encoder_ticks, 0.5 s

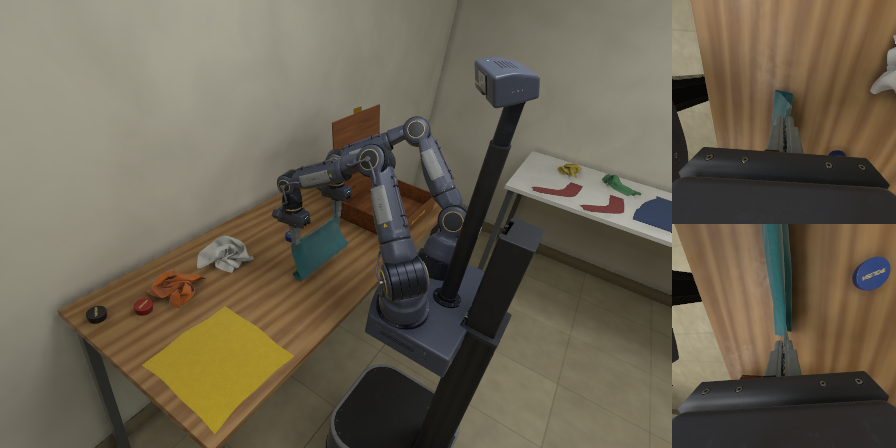R joints -3 45 13 83 -28 71 -61, 500 -131 155, -17 0 -98, 98 0 -17, 2. L joints -44 59 -57 82 28 71 -100, 502 123 156, -17 0 -98, 98 0 -17, 2. Torso joints 593. Base. Camera -204 1045 1006, 43 -72 -55, -82 -57 11
2016,2560,2199,2990,1733,2852,1353,2,1547,2722,1397,2979,2371,2860,905,2,593,0,0,2048

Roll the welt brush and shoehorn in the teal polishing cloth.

2022,2705,2189,2782,1738,2948,1293,3,1672,2835,1436,2767,2389,2967,929,3,592,0,0,2048
